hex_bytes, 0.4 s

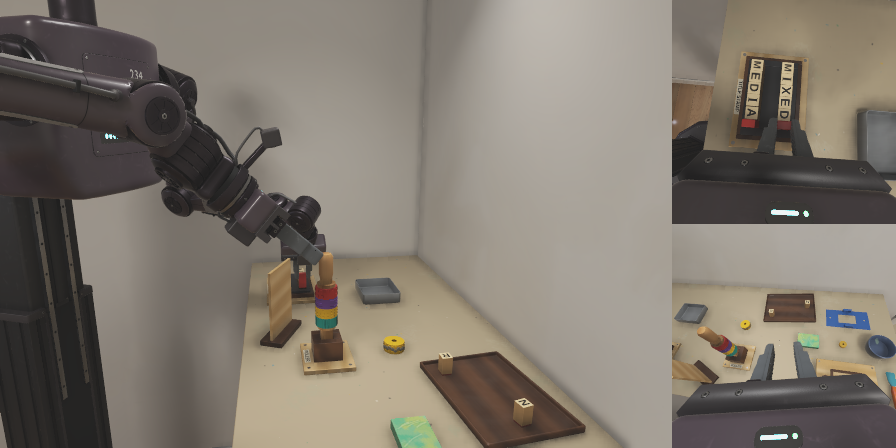R -39 187 626, 70 67 26, 35 0 -94, 27. L -90 405 1156, -7 87 48, 99 0 14, 19. Base. Camera 475, 0 23 97, 100 0 0

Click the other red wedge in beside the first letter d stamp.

800800800800800800C197C57FC858800800800FFF800800800
